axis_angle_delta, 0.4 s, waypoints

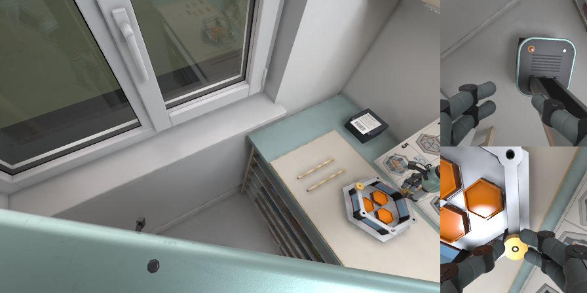R 468 -616 100, 0 0 -100, 88 -48 0, 17, tips 0 -18 145, 12 14 146, -12 18 146. L 132 240 107, 0 0 -100, 0 -100 0, 38, tips 0 28 146, 12 -27 147, -12 -27 147. Base. Camera 120 9 826, 51 8 -86, 15 -99 0

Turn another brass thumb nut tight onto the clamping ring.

right position: -0.1 -0.2 0.0; rotation: -0.01 0.00 -1.00 52.3; gripper: 0.2; thumb: 0.0 1.2 -0.5; index: 0.0 -1.0 -0.4; middle: 0.0 -1.1 -0.4
left position: 0.0 0.0 0.0; rotation: -0.65 -0.76 0.03 0.1; thumb: 0.0 0.0 0.0; index: 0.0 0.0 0.0; middle: 0.0 0.0 0.0
base: 0.0 0.0 0.0
